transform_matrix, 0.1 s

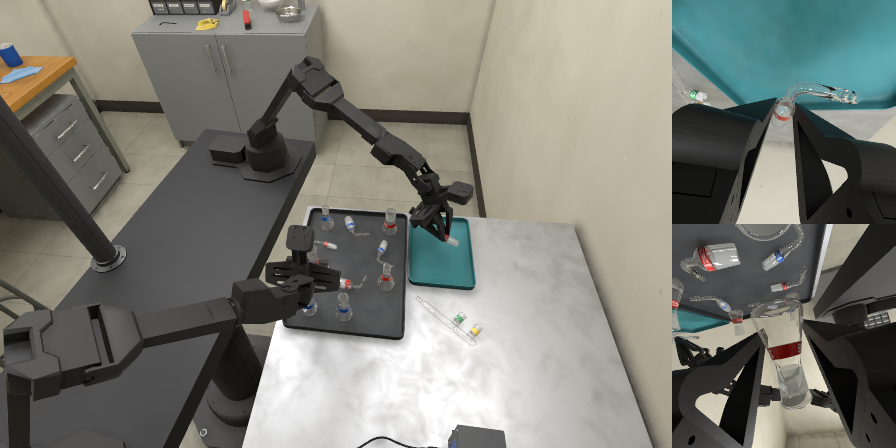R 352 45 130, -7 83 -55, -100 -8 0, 35. L 635 238 69, 49 -24 -84, 40 92 -3, 17. Camera 566 -437 819, -21 64 -74, 97 25 -5
right matrix: 0.046 -0.996 -0.071 0.352 -0.544 -0.085 0.835 0.045 -0.838 0.001 -0.546 0.130; gripper: 0.035
left matrix: -0.776 0.398 0.490 0.635 0.322 0.917 -0.236 0.238 -0.543 -0.026 -0.839 0.069; gripper: 0.017

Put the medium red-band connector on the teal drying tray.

right gripper: 0.030
left matrix: -0.775 0.398 0.490 0.636 0.322 0.917 -0.237 0.239 -0.543 -0.026 -0.839 0.068; gripper: 0.012
